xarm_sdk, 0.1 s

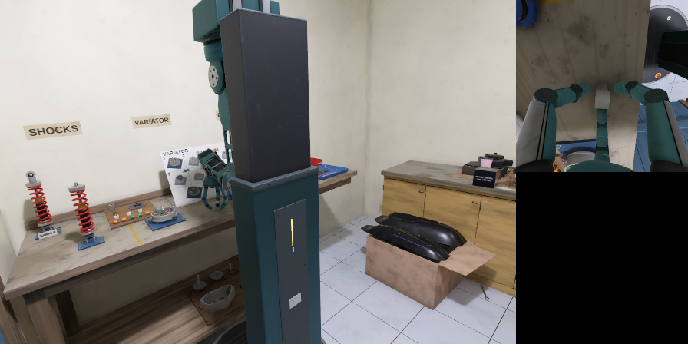R 368 -41 812, -1 0 -100, -80 60 1, 45, tips 0 -31 152, 27 15 152, -26 15 152. Base. Camera -648 431 1233, 79 -56 -25, -59 -80 -8
arm.set_servo_cartesian([368.0, -41.1, 812.0, 179.5, -0.3, -127.1])
arm.set_gripper_position(256)
arm.move_thumb(0.0, -30.5, 151.9)
arm.move_index(26.6, 15.3, 151.6)
arm.move_middle(-26.5, 15.3, 151.6)
base.move(0.0, 0.0, 0.0)

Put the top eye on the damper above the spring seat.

arm.set_servo_cartesian([367.7, -41.3, 798.6, 179.7, -0.1, -127.1])
arm.set_gripper_position(241)
arm.move_thumb(0.0, -28.2, 151.4)
arm.move_index(22.6, 12.9, 150.5)
arm.move_middle(-22.1, 12.8, 150.6)
